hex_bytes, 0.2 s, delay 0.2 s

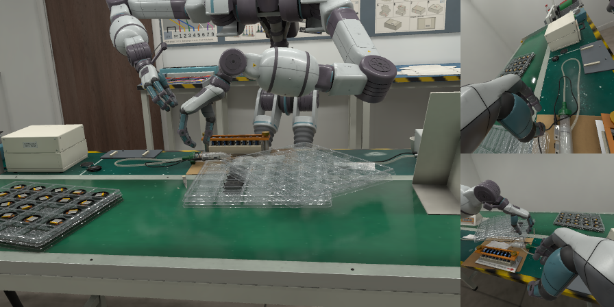R -229 276 1686, 57 82 -11, -18 0 -98, 50, tips 21 23 153, 34 94 155, 9 93 155. L -118 349 1408, -1 100 0, 93 1 38, 26, tips 21 -34 153, 30 -81 155, 5 -81 154. Base. Camera 441, -2 27 96, 100 6 0

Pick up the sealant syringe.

80080080080080080093C8008008008008008008008008007EE8148B9800800800D908027E080080080E800800823800800800800
